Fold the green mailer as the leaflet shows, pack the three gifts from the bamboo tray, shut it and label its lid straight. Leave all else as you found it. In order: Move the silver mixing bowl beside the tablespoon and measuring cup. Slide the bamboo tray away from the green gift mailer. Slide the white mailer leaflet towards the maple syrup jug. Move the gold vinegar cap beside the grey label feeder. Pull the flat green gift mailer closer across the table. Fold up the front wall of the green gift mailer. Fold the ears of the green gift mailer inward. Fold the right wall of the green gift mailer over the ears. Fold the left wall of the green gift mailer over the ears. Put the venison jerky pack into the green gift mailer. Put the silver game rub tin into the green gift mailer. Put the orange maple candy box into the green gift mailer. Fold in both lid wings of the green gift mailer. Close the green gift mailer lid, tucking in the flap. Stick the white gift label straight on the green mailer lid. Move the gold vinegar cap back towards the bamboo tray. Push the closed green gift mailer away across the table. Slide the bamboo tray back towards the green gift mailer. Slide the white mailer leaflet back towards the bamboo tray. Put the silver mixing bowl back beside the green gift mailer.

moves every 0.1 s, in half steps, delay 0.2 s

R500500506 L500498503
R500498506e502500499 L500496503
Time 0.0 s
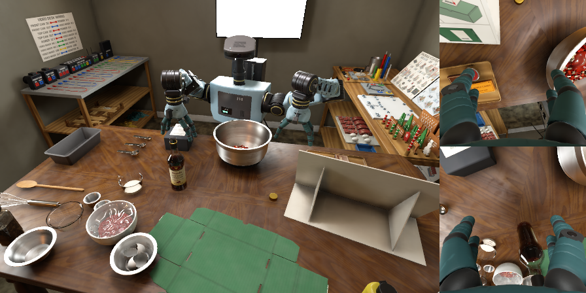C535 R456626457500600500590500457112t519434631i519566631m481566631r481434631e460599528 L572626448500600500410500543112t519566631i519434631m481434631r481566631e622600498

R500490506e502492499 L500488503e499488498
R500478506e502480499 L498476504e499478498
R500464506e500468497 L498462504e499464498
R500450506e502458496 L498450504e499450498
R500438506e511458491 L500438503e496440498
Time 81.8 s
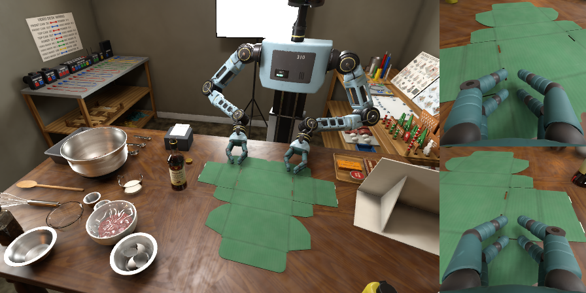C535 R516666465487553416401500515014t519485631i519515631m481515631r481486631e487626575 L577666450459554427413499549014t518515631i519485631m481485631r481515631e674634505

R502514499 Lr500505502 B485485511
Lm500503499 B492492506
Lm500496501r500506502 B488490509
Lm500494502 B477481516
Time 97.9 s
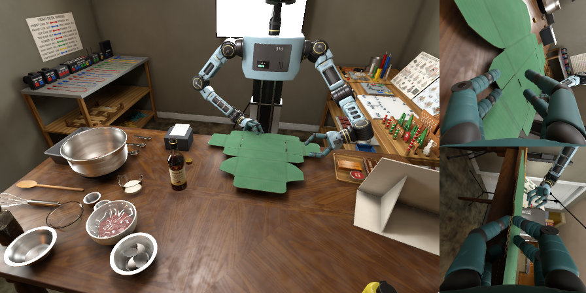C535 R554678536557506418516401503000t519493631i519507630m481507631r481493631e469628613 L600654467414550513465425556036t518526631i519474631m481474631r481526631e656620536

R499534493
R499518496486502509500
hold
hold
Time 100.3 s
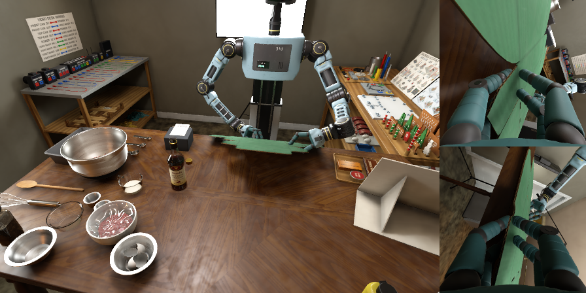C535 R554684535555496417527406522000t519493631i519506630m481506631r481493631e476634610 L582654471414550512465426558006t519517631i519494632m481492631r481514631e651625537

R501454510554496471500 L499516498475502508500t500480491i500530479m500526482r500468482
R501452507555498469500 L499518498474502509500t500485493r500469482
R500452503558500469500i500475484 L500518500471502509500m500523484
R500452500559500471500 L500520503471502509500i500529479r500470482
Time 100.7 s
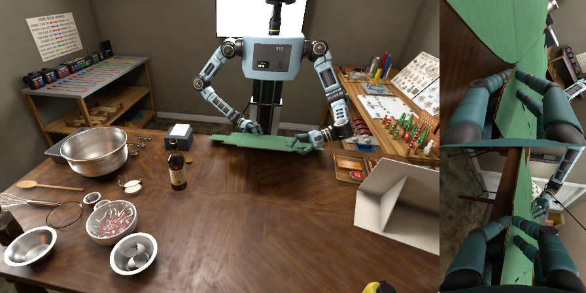C535 R554678536557510419514401498000t519492631i519505630m481506631r481493631e470629613 L582656470413548507468432566000t519509628i519496630m481498629r481512631e652626539

R500450494559502471500i500477485e479472525 L502518506468502509500t500488494
R502448490559502471500e468470493 L502518509468502509500m500522485
R503446485565502472500 L502518512464504510500
R503448479572502474500i500479487m500469479r500527481 L502518514461504512500
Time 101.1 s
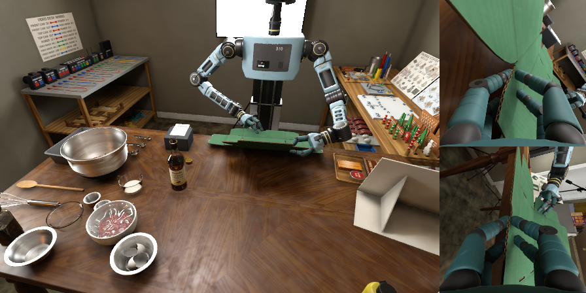C535 R553672536559527424500406467000t518491631i519504629m481507632r481494631e466624618 L582659470411545501472441575000t519509628i519496630m481498629r481512630e652628542

R501456476577500477500 L501518517456508513500
R497464474578500481500 L502514521450512518500
R495470475574500485500 L503510526441518521500
R492476475563500488500 L503502529433524525500i500527481
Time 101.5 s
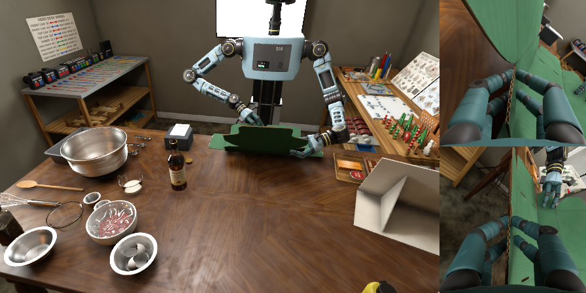C535 R553665533563544436488424436000t518491631i519504629m481507631r481494630e457616607 L582661471408539495476456587000t519510628i519497630m481498629r481511630e652631547

R494482474552500490500 L505500530427532525500
R492488472545500491500 L505498530421540524500
R494490471538500492500 L505500527419546519500
R493492470530502493500 L504502523418554514500
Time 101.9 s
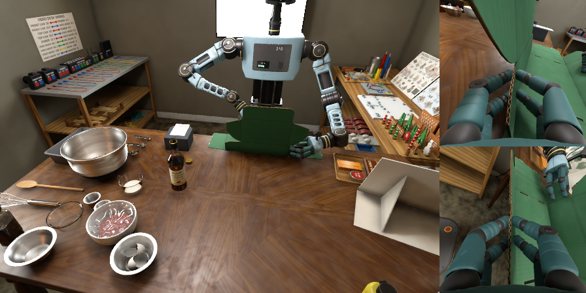C535 R553662530566558453484449415000t518492631i519504630m481507631r481494630e452606591 L583661474403525495492486599000t519510628i519497630m481498629r481511630e651634551

R494494468525502495500 L501506517419562506500
R494496468520502496500 L500508513421574493500
R493496464520500496500 L498508504433568486500
R492496457525500495500e511450438 L497506490
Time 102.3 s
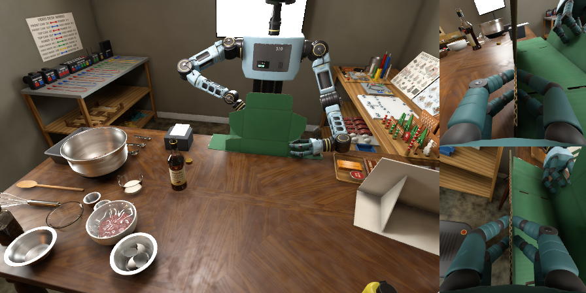C535 R552661526568562462482464408000t518492631i519504630m481506631r481494630e452599583 L584662478403520513519529594000t519510629i519498629m481498628r481511630e647633546

R490496448532500494500e518442428 L495504473488514495500i500525483m500521486
R487496438539502493500e523448428 L494500458518482506500t500485492i500524484m500520487
R487498438541502496500e525462437 L491498455539460509500
R491506452538504505500e531472440 L492496462549452508500
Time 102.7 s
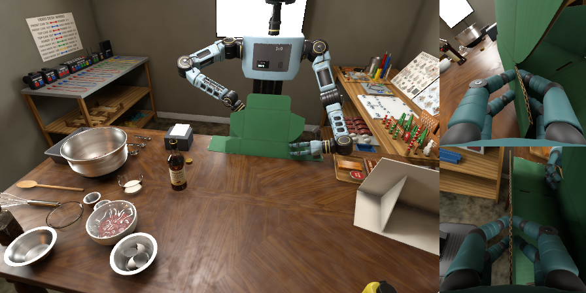C535 R550660519570566473481480404000t518492631i519504630m481507631r481494630e454591572 L583662475408528527538545581000t519511629i519498629m481499628r481511630e641624533

R495512470530502511500e527478451 L495496473546456505500
Re522484464 L497496484534470503500
R496514493511502509500
hold
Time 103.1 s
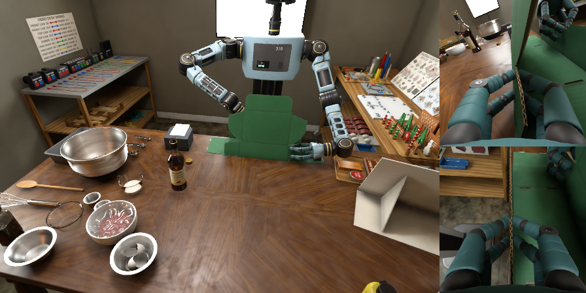C535 R549660514569570483481495402000t519492631i519505630m481506631r481494630e457588566 L582662470403520513519528594000t519511629i519498629m481499628r481511630e640626535

Ri500474483
R497514497
hold
hold
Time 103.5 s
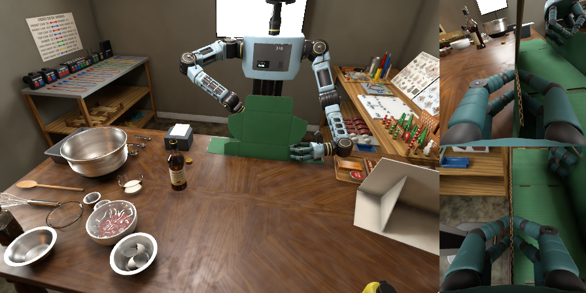C535 R549660514568572484480497402000t519493631i519505629m481506631r481494630e458586564 L582662469402519510514522597000t519511628i519498629m481499628r481511630e641627536

hold
L499500498
L497502497i500524485m500519488r500470481
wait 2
L499500498
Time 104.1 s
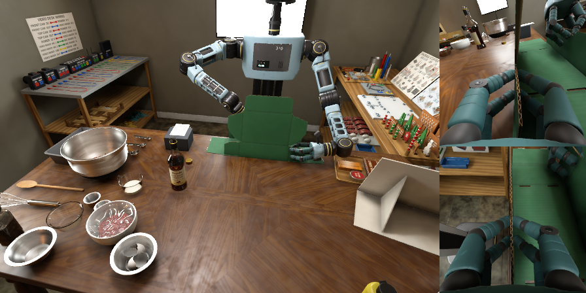C535 R549660513568572484480497402000t519493631i519505629m481506631r481494630e458586564 L582662469402519510514522597000t519511628i519498629m481498628r481511630e641627536

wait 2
R497518497 L497500490520482496500t500492496i500514492m500511494r500482491
R497520497 L495498481542468494500t500499499i500501499m500501499r500498499
L492500475561458488500t500502500i500498500m500498500r500502500
L491500471570458483500t500504500i500496500m500496500r500504500
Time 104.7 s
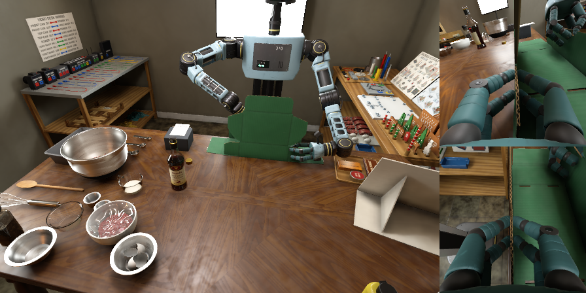C535 R549660513568572484480497402000t519493631i519505629m481506631r481494630e458586564 L582662469402519509513520597000t519511628i519498629m481498628r481511630e641627536

R497520500 L491504468576462478500t500511501i500486500m500486501r500509500
L494506468572466474500t500516502i500475500m500475501r500516500e518490493
L509508477538488465500t500511502i500473500m500478502r500513500e520478478
L528512487500512456500i500484500m500487501r500508500e525470471
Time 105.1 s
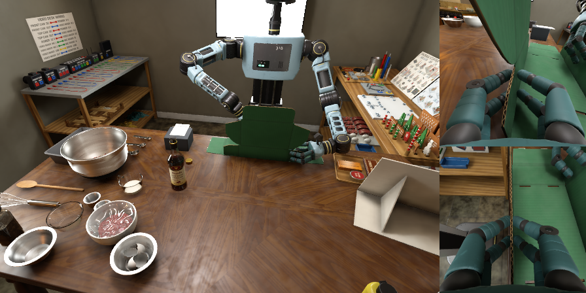C535 R549660513568572484480497402000t519493631i519505629m481506631r481494630e458587564 L581662465404526496492486599008t519516629i519492630m481493629r481516631e643630540

L543514495469534450500t500502501i500496501m500495501e525466468
L549512503456544448500i500502501e529466476
L546498521458544447500
L537482537466538445500i500503500
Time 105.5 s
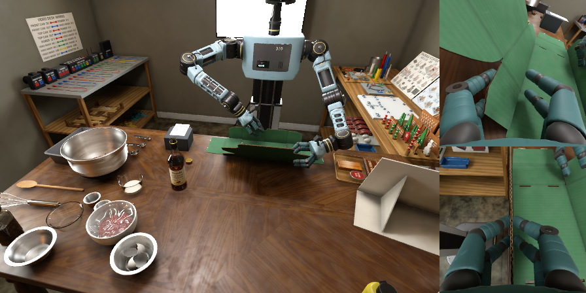C535 R549660513568572484480497402000t519493631i519505629m481506631r481494630e458587564 L583664462411545499488478597042t519527631i519469630m481473631r481528631e646626536

L511466556478528443500i500503500
L482458562486518443500i500504500
L447458549493514451500
L421468524495512457500i500505499
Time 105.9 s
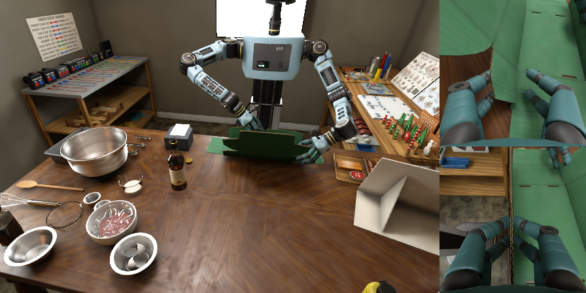C535 R549660513568572484480497402000t519493631i519505629m481506631r481494630e458587564 L589662468431572505506500600042t519528631i519470631m481472631r481528631e655622536

L408486496497512466500
L401506476495510470500i500506499
L402528467497510474500i500507499
L409542469497510474500i500509499m500504500
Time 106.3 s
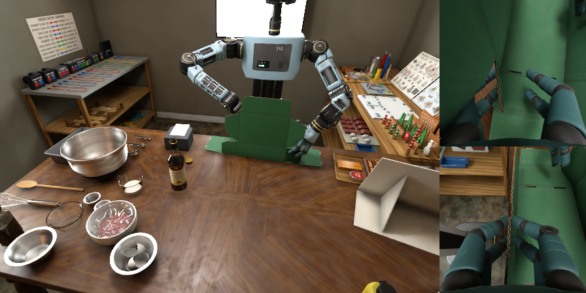C535 R549660513568572484480497402000t519492631i519504629m481506631r481494630e458587564 L581658471447585506511500599043t519528631i519469631m481471631r481528631e651620532

L434538480496508480500i500510499
L460524492i500511499m500508499
Li500512499m500507499
Li500513498
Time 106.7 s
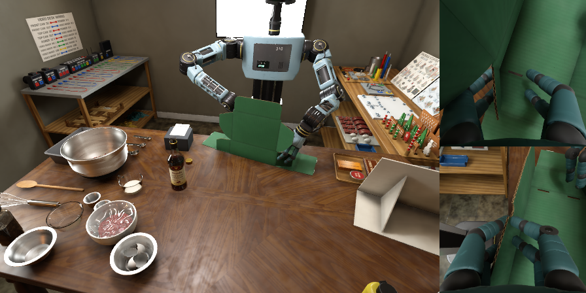C535 R548661513567573484480497402000t519491631i519503628m481505630r481492631e458586564 L569663466458590507514499599044t519528631i519467631m481469632r481528631e636616525

Li500513498
L492498506i500514498
L498464504i500514498
L512428508501504502500i500515498
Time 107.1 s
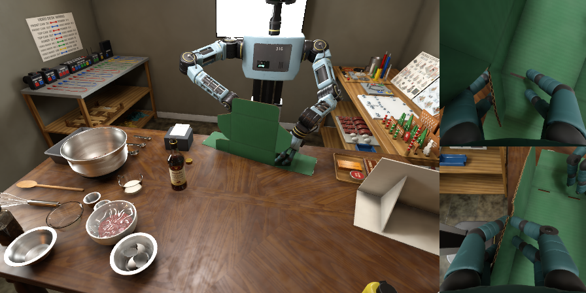C535 R548661513566573483479496402000t519491631i519503628m481505630r481491631e458586564 L567664465460591505514500599043t519528631i519468631m481472631r481528631e633615524

R504514502 L545416532502502512500i500516497
L583426561505498525500
L617448587507494536500i500515497
L638466601508492543500i500515497m500501500e669534611
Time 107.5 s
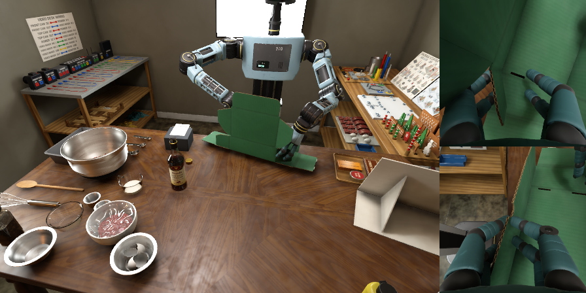C535 R548661513566573483479497402000t519491631i519503628m481504630r481491631e458585564 L568656465459591505515501599042t519528631i519470632m481473631r481528631e637614524

L646486605507492546500m500498500
L646506599507492546500m500497500
L643536589508494543500i500494501
L634558578507496539500i500489502
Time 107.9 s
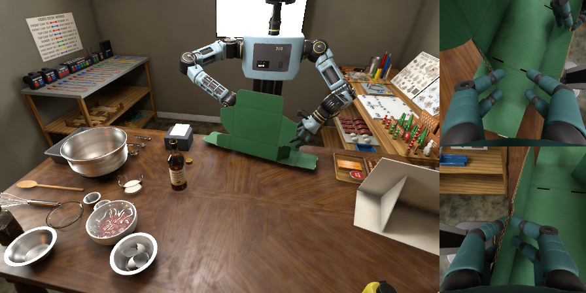C535 R549661513566573484480497402000t519491631i519503628m481505630r481492631e458586564 L587649479441581504510502600029t519528631i519482629m481475631r481528631e661620539

L593566573505498527500i500489502
L545562572503498516500i500493501
L489550559
L451538538501500502500
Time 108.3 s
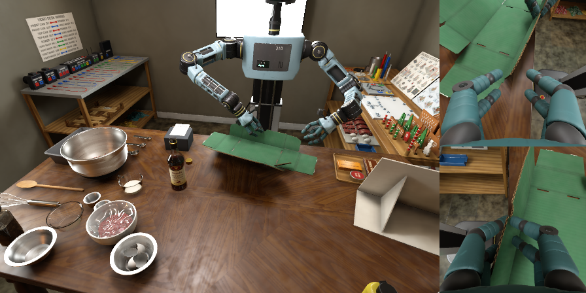C535 R549661513566573484480497402000t519491631i519503628m481505630r481491631e458586564 L606655493426567505507501600036t519528631i519476631m481472631r481528631e678620560

L441520498501502492500
L444508458499502480500
L447496434497504469500
L442490428496504461500
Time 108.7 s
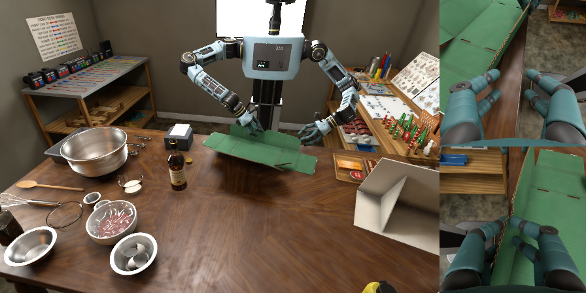C535 R549661513566573484480496402000t519491631i519503628m481505630r481492631e458586564 L602662500424565505506500600039t519528631i519473631m481472631r481528631e678622565

L429488440496506459500
L419488456495506460500i500498500
L410488477495508463500i500497501
L407490498493508467500
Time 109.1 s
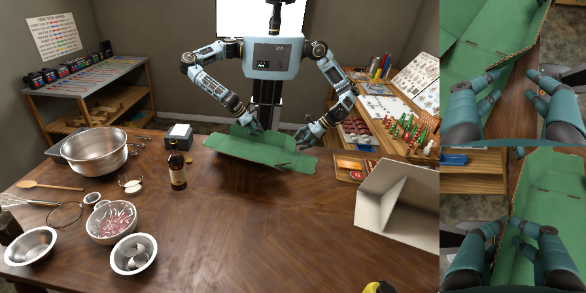C535 R549661513566573484480497402000t519491631i519503628m481504630r481491631e458586564 L594662490437577506509500600038t519528631i519474631m481472631r481528631e669623551

L410492521494510468500
L413494539495508473500i500499500
L437496537496506480500t501504501i500501500
L464498525t501504501
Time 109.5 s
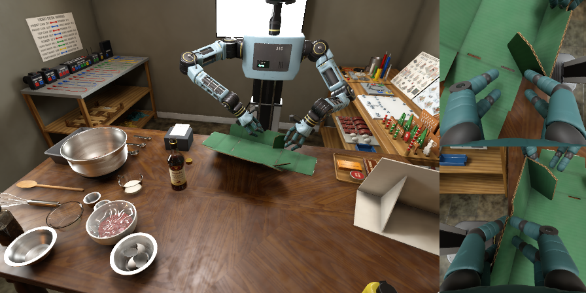C535 R549661513566573483479497402000t519490632i519502628m481505630r481492631e458586564 L581660488453588507514500599037t518525630i519471631m481472631r481528631e658623540

L480500517
Lt500502500r500509502
Lr500510503
L489496509r500511503
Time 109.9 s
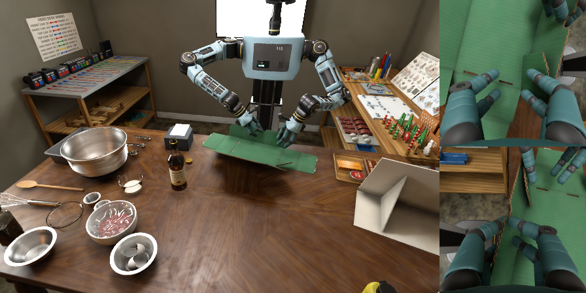C535 R548661513566573484480496402000t518489632i519501627m481505629r481492631e458586564 L575660491461592507518500598040t519528631i519472631m481472631r481521629e653623537

L496466508r500512502
Rt500526486i500480487m500472482 L510434502500488500500
L519420497500462500500t500499500r500509500
L524428491502434499500
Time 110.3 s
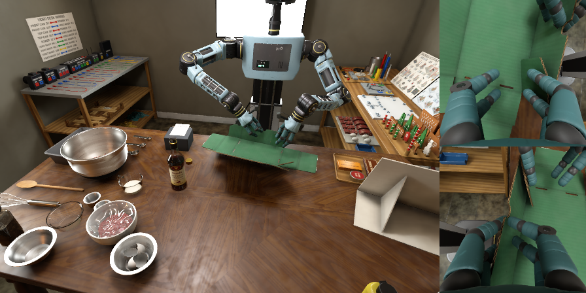C535 R548661514566573484481496402000t518488632i519500627m481505629r481492631e458586564 L573659492461592507518500598041t519529631i519472631m481472631r481526632e652623536

L521448488502408499500r500502500
R504512499 L518464485502396499500r500499500
L517476483502390499500r500495500
L517480483500388500500r500495499
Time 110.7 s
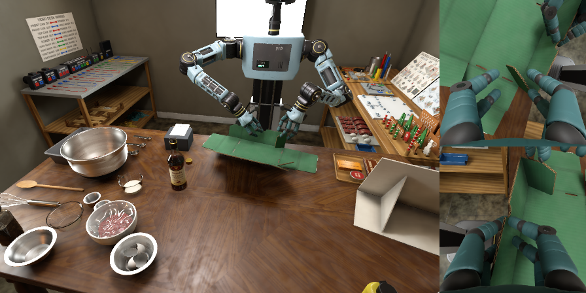C535 R548661513566573484481496402000t518489632i519500627m481505629r481492631e458586564 L576647491461592496491500600040t519529631i519472631m481472631r481534632e654622537

L514482483500386500500r500496499
L514482483500386500500
L513482481500386500500
L513482484502392499500r500499500
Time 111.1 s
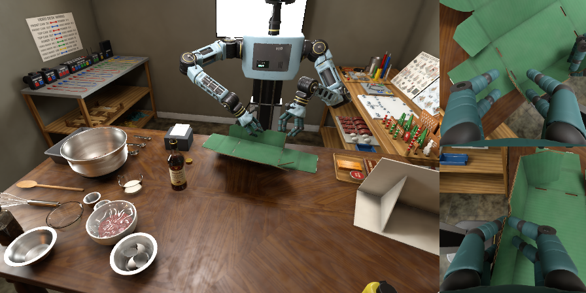C535 R548661513566573484480496402000t518489632i519500627m481505629r481492631e458586564 L578644488470592476438500578040t519528631i519472631m481472631r481529631e653625539

L508486488500418500500
hold
L503498497499478498500
L504500499
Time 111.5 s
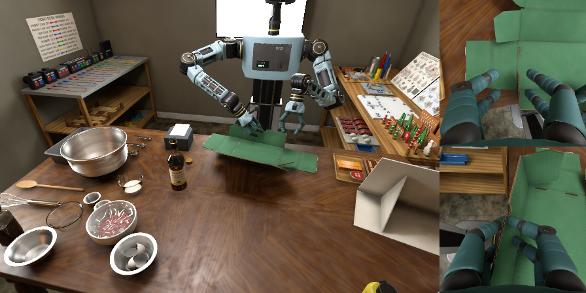C535 R548661513566573484480496402000t518489632i519500627m481505629r481492631e459586564 L580641485487593465405499533040t519528631i519472631m481472631r481528631e645627538

hold
hold
hold
hold
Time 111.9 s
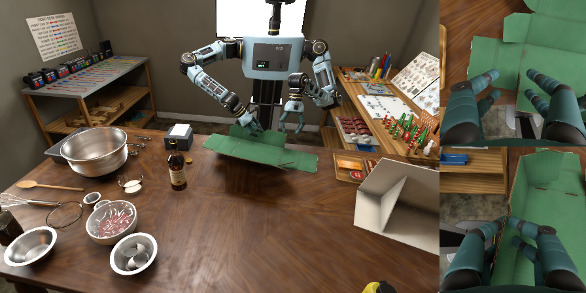C535 R548661513566573484480496402000t518489632i519500627m481505629r481492631e459586564 L581641485491593463403500523040t519528631i519472631m481472631r481528631e643628538

L504500499
L504502499
hold
L504502499
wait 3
L512504458500506500500t500494500i500507500m500505501r500494500
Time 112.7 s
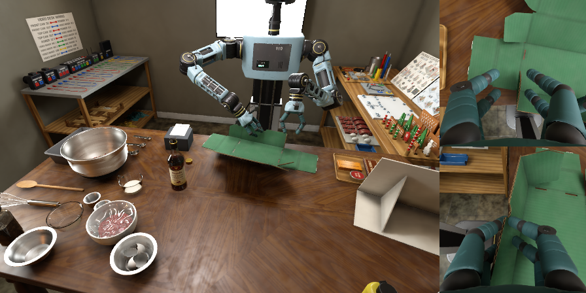C535 R548661513566573484480496402000t518489632i519500627m481505629r481492631e459586564 L581641485491593463403500523040t519528631i519472631m481472631r481528631e644628538

L524510417500512500500t500488500i500513500m500511501r500488500
L534514379500518500500t500488500m500511500r500488500
L540518364501520502500t500496499i500506499m500505499r500495499e506460461
L541516359498520501500t500490496i500516494m500516494r500485494
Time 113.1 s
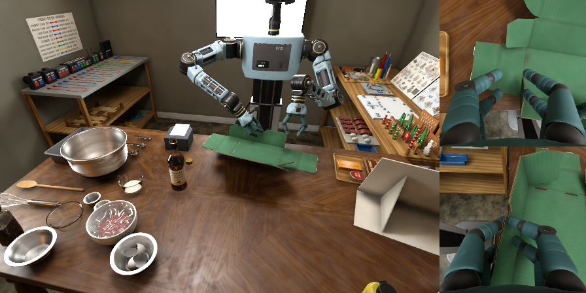C535 R548661513566573484480496402000t518489632i519500627m481505629r481492631e459586564 L583642478490593464404500527025t519521631i519480632m481478632r481521631e644627537

L542516357498520501500t500496499i500506498m500506498r500495498
L540522362498520501500t500491498i500513495m500513496r500487496
L538534368498518501500t500504502i500495502m500495502r500505503
L527560396497514503500t500504502i500493503m500495503r500505503
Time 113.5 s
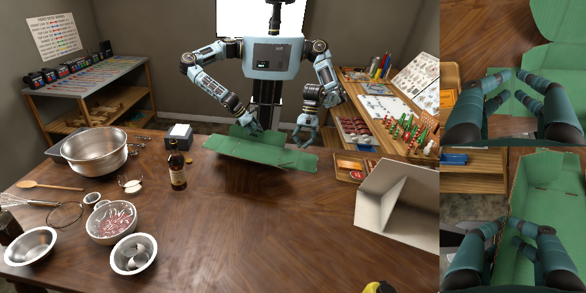C535 R548661513566573484480496402000t518489632i519500627m481505629r481492631e458586564 L588644457487593466407500537005t519512629i519491628m481489628r481511628e644620530

L515586427
L506600458
L502600477497502500500
R504510499 L501588489
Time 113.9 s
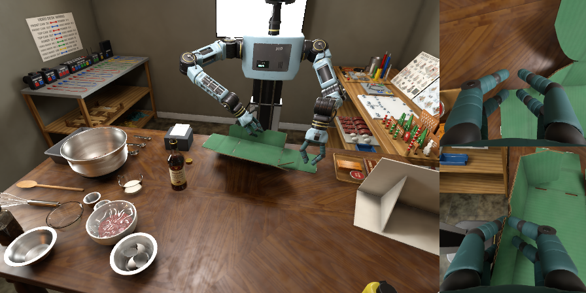C535 R548661513566573484480496402000t518489632i519500627m481505629r481492631e458586564 L592654442483593467410499543013t519515631i519486631m481486631r481514631e639615525

R504506499 L500572497
R504504499 L505548506
R504502499 L507526515
L515510521497498500500
